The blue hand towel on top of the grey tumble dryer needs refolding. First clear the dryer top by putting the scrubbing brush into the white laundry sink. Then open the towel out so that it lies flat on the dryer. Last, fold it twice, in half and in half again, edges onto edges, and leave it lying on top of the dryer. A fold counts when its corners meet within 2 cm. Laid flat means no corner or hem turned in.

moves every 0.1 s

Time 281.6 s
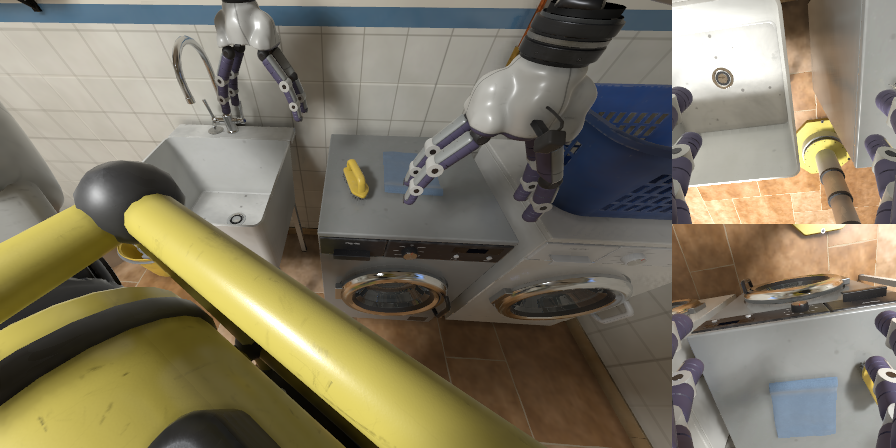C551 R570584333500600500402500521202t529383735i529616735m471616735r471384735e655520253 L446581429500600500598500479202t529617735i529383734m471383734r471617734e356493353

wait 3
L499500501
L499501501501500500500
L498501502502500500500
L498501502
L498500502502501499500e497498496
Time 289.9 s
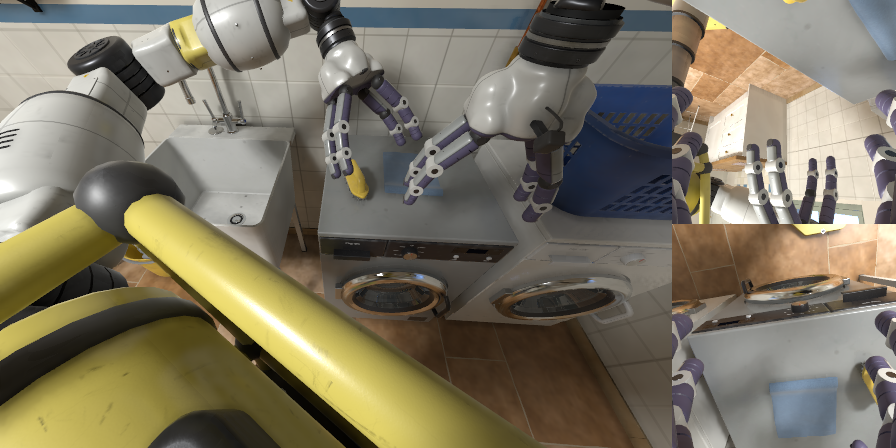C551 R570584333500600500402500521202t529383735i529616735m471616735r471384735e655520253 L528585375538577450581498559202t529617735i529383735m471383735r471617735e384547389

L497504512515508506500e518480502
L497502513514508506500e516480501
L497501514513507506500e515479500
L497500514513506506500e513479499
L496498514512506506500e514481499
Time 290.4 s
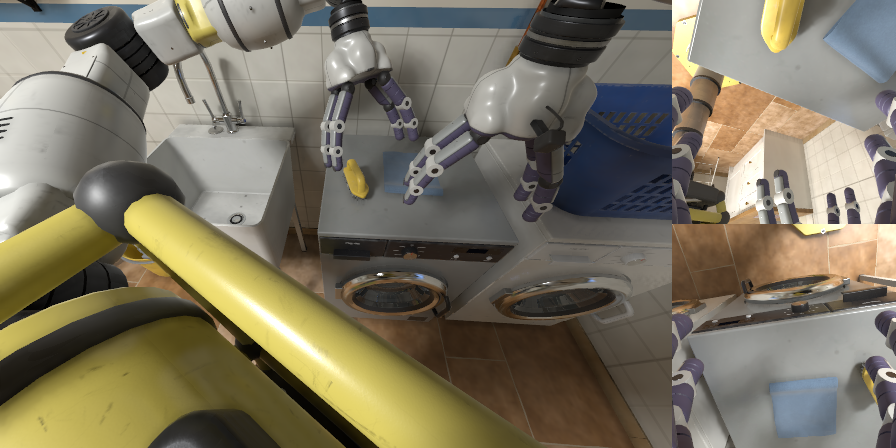C551 R570584333500600500402500521202t529383735i529616735m471616735r471384735e655520253 L525587383524591466589494546202t529617735i529383735m471383735r471617735e392537389

L496497514511506506500e513483499
L496496514511505505500e511482498
L496496512510505505500
L496494511509505505500
L497495511508504505500
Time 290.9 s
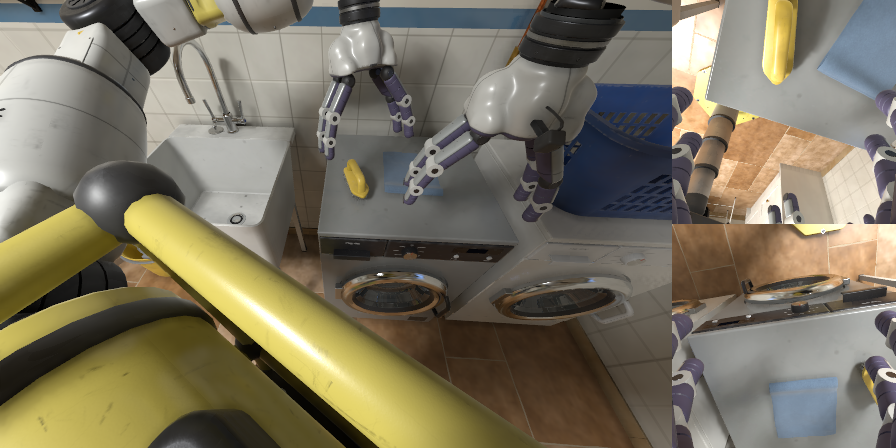C551 R570584333500600500402500521202t529383735i529616735m471616735r471384735e655520253 L522585391512597481594495534202t529617735i529383735m471383735r471617735e398529388

L497494512508503505500e509485497
L496494510507503504500e507486497
L497494508507503504500e506487497
L497495508506502504500
L498495507505502503500
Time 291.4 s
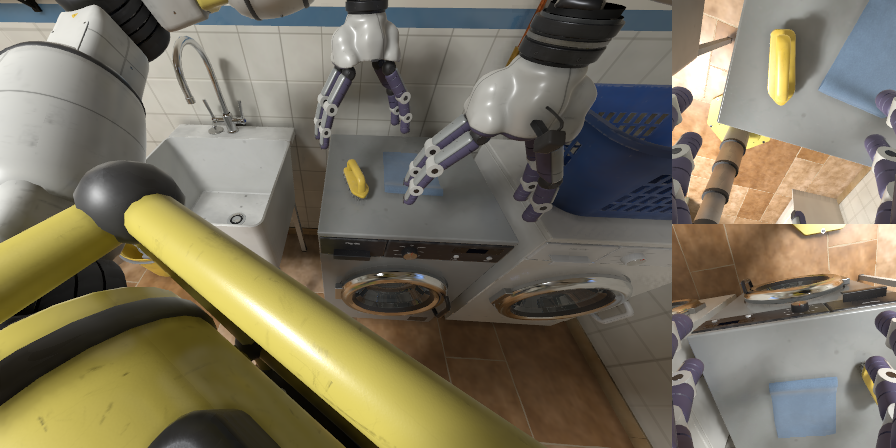C551 R570584333500600500402500521202t529383735i529616735m471616735r471384735e655520253 L520582397504600493596498529202t529617735i529383735m471383735r471617735e402523387

L498494506505502502500
L498496505504502502500
L498497504503501502500
L499498504502501502500
L499498503
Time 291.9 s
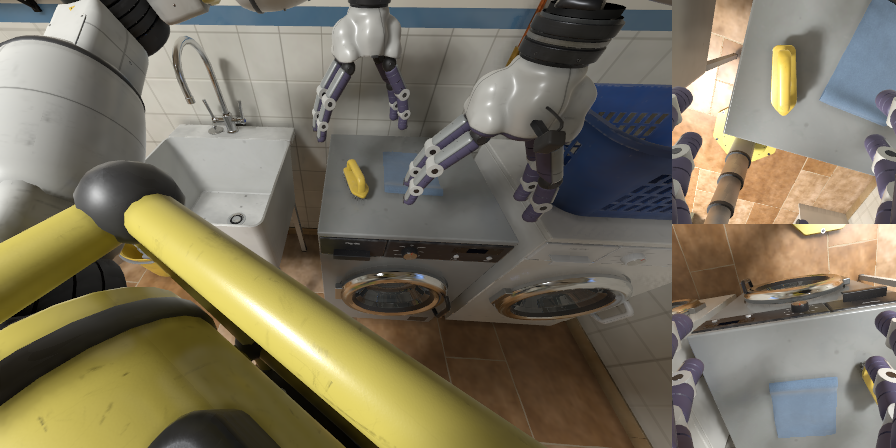C551 R570584333500600500402500521202t529383735i529616735m471616735r471384735e655520253 L519580400501600499597500525202t529617735i529383735m471383735r471617735e404520386

L500499501501500501500
hold
L500500500
hold
hold
L500505500t500493500i500507500m500507500r500493500
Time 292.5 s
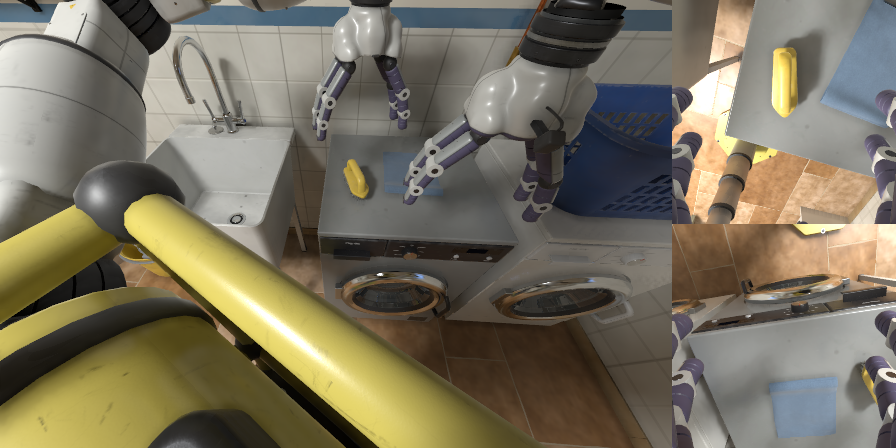C551 R570584333500600500402500521202t529383735i529616735m471616735r471384735e655520253 L519580400500600500597500525202t529617735i529383735m471383735r471617735e404520386

L500513500t500488500i500512500m500512500r500488500
L499525500t500489500i500512500m500512500r500488500e495508502
L500534500500500499500t500491500i500511500m500511500r500489500e493512503
L500538500t500494500i500511500m500511500r500489500e493515504
L500537500t500495500i500511500m500511500r500489500e495515504
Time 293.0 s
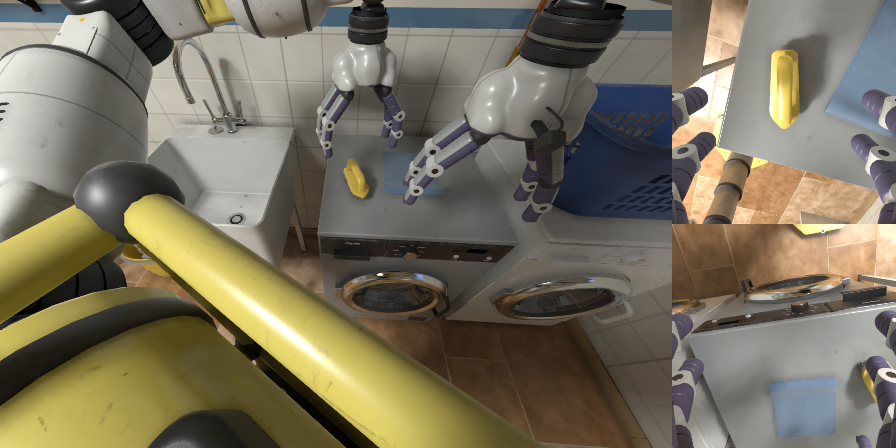C551 R570584333500600500402500521202t529383735i529616735m471616735r471384735e655520253 L519596400500600500597500526172t529600735i529403735m471403735r471597735e403525388

L500528500t500494500i500511500m500511500r500489500
L499517500t500493500i500511500m500511500r500489500
L500506500t500492500i500511500m500511500r500489500
Lt500492500i500511500m500511500r500489500
Lt500492500i500511500m500511500r500489500
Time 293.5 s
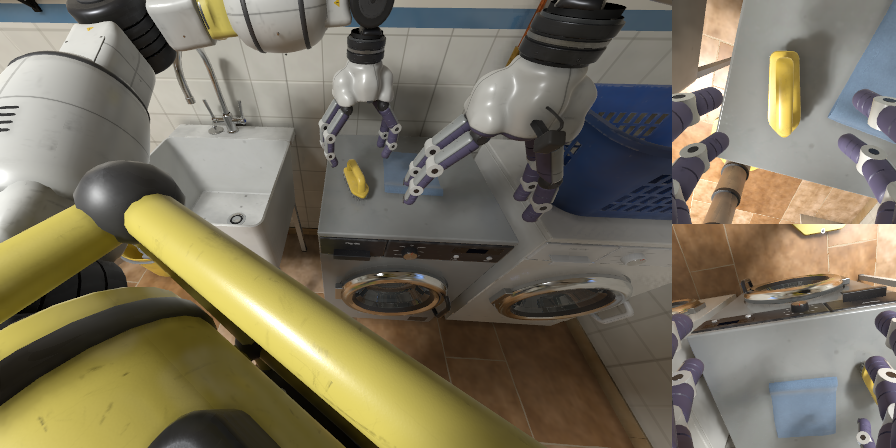C551 R570584333500600500402500521202t529383735i529616735m471616735r471384735e655520253 L519602401500600500597500526144t529589735i529419735m471419735r471581735e401528389

Lt500491500i500512500m500512500r500489500
Lt500491500i500512500m500512500r500488500
Lt500490500i500512500m500512500r500488500
Lt500490500i500512500m500512500r500488500
Lt500490500i500512500m500512500r500488500
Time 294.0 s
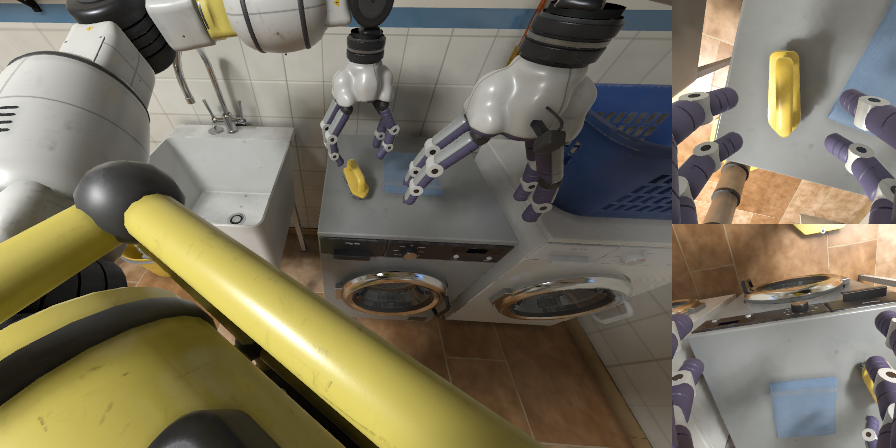C551 R570584333500600500402500521202t529383735i529616735m471616735r471384735e655520253 L519602401500600500597500526111t529574735i529437735m471437735r471563735e401528389

Lt500491500i500512500m500512500r500488500
Lt500489500i500512500m500512500r500488500
Lt500489500i500512500m500512500r500488500
L500501500t500488500i500512500m500512500r500488500
L500506499t500488500i500512500m500512500r500487500
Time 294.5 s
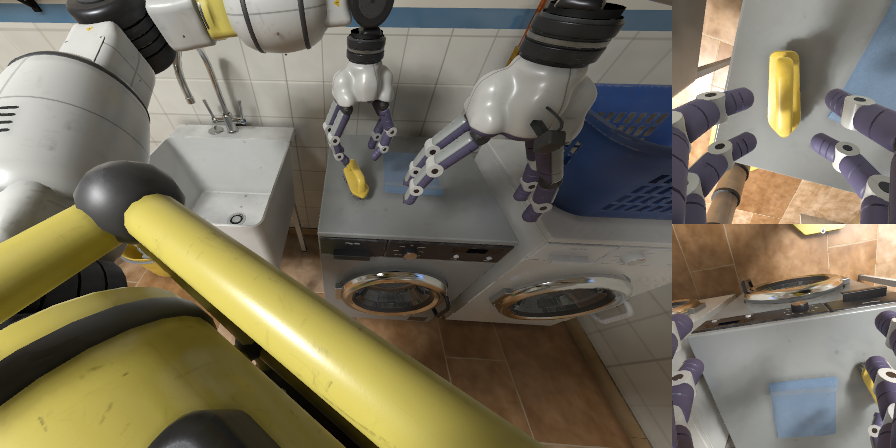C551 R570584333500600500402500521202t529383735i529616735m471616735r471384735e655520253 L519602401500600500597500525076t529557735i529455735m471455735r471545735e401529389

L500512499500501500500t500488500i500513500m500513500r500487500
L500519499t500487500i500512500m500512500r500488500
L500525499500501500500t500487500i500506500m500506500r500494500
L500527499t500487500i500505500m500505500r500495500
L499524499t500497500i500502500m500502500r500498500
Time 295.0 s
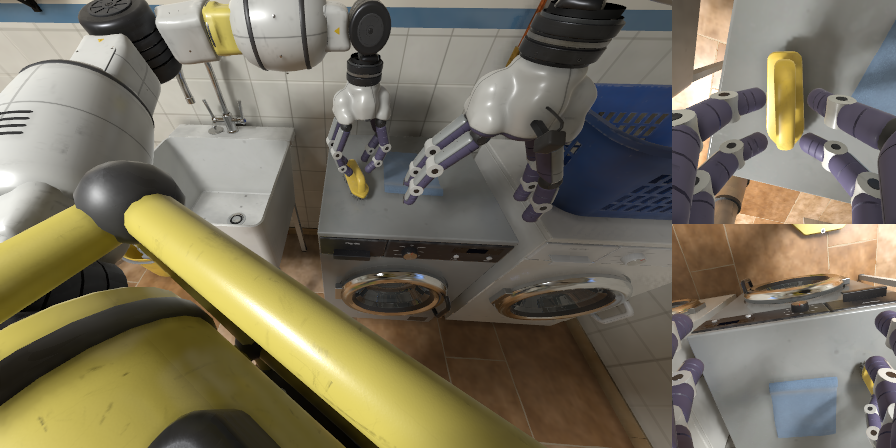C551 R570584333500600500402500521202t529383735i529616735m471616735r471384735e655520253 L519614400500600500597500524043t529537735i529468735m471468735r471532735e401533390

L500518500t500495498i500511497m500511497r500489497
L500513500t500495500i500501500m500501500r500499500e499502500
L500507500t500492498i500508497m500508497r500492497
Lt500487497i500514495m500514495r500486495
Lt500499500i500496501m500496501r500504501
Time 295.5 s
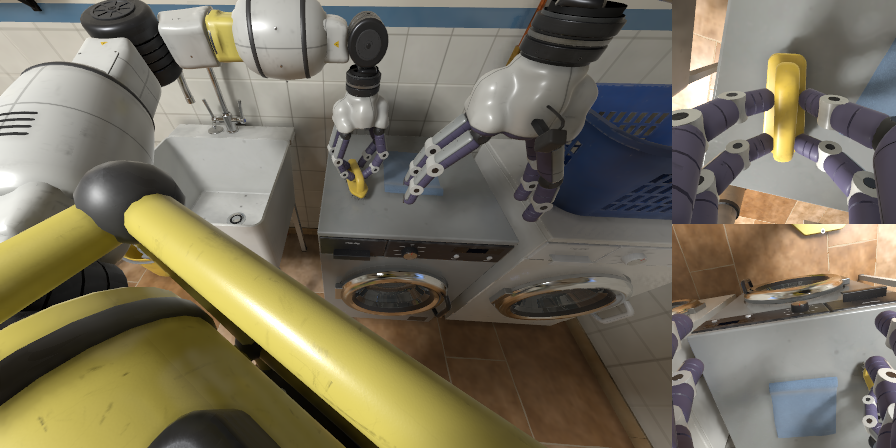C551 R570584333500600500402500521202t529383735i529616735m471616735r471384735e655520253 L519619400500600500597500524022t529527732i529479731m471477732r471524732e401535390

Li500491503
Lt500504503i500488504m500491503r500509503
Lt500495499i500509498m500509498r500491498
Lt500484494i500527491m500526491r500474491
Lt500494500i500506500m500505500r500495500
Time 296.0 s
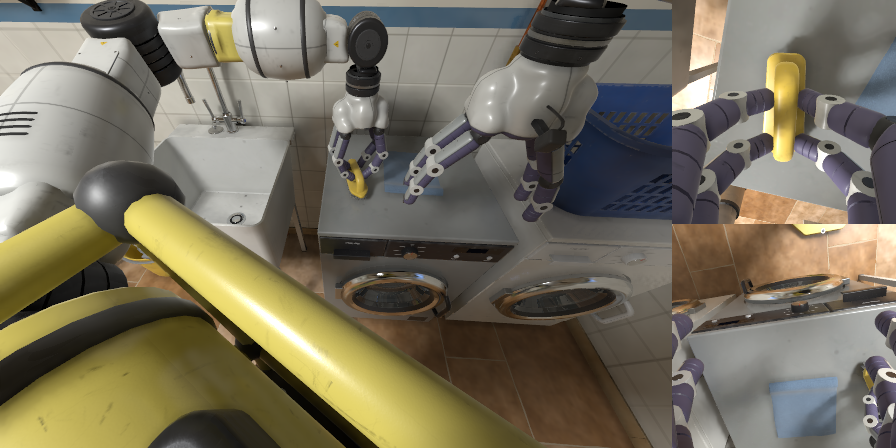C551 R570584333500600500402500521202t529383735i529616735m471616735r471384735e655520253 L519619400500600500597500524021t529525733i529479733m471477733r471523733e401535390

Lt500500501i500499501m500501500r500499500
Lt500491497i500512496m500514495r500486495
Lt500482492i500527488m500528488r500471488
L500501500t500478490i500533485m500533485r500466485
Li500531485
Lr500468485
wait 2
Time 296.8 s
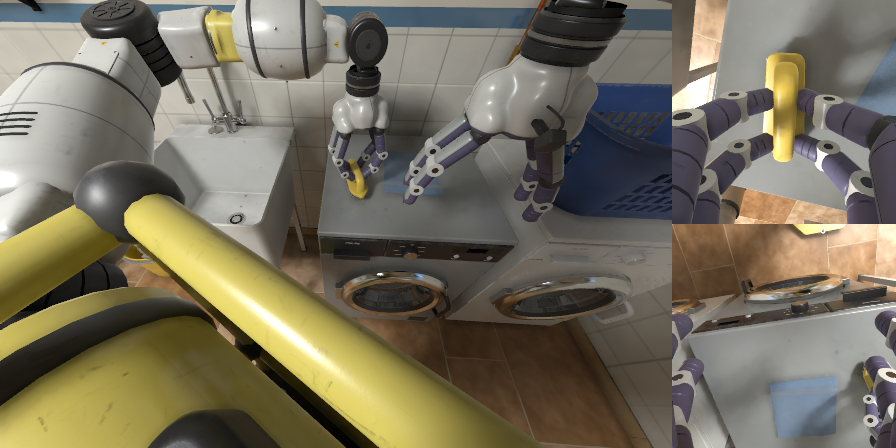C551 R570584333500600500402500521202t529383735i529616735m471616735r471384735e655520253 L519619400500600500597500524019t529524733i529479733m471478733r471522733e401535390

L500495500
L500488500
L500475500
L499465499
L492456499500501501500
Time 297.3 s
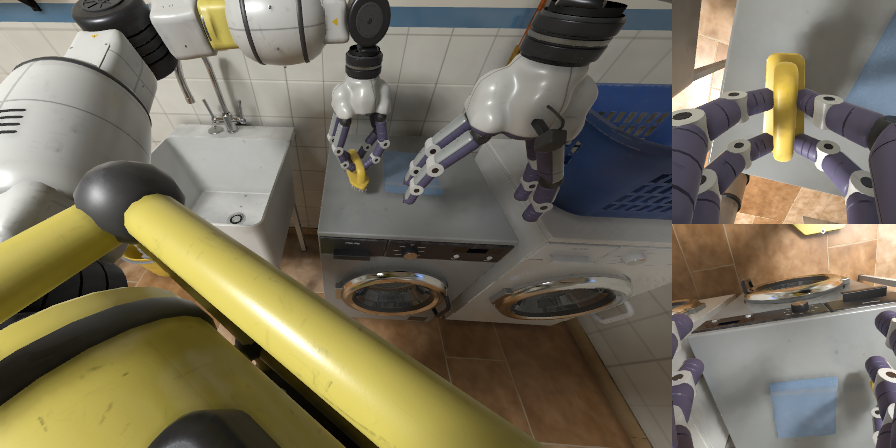C551 R570584333500600500402500521202t529383735i529616735m471616735r471384735e655520253 L518607400501600500597499524019t529524733i529479733m471478733r471522733e400532389

L483455498500502501500
L468465497500503500500e472488491
L455478495500504500500e459495489
L447491494499504501500e453506489
L446498494499504501500e452512488
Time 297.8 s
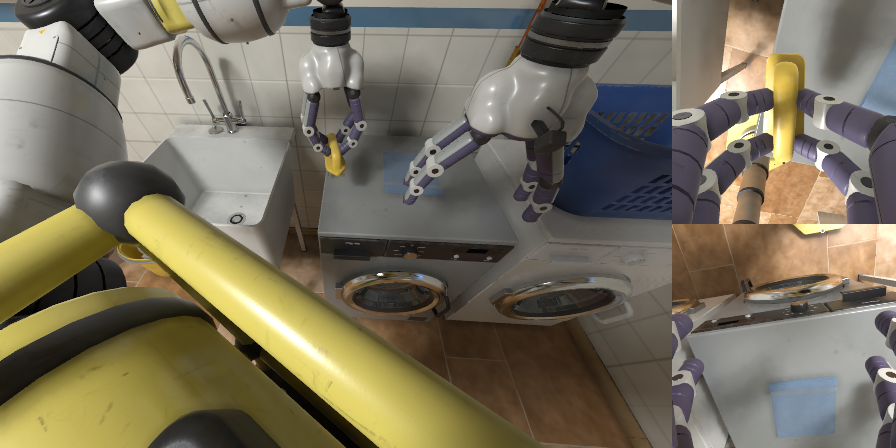C551 R571584333500600500402500521202t529383735i529616735m471616735r471384735e655520253 L497594397501600501598499517019t529523733i529479733m471478733r471522733e383528384

L446501494499505501500e453513486
L446501494499505502500e455512484
L445501494499505502500e454513481
L446501494498505502500e456515480
L445500493498504502500e457516478
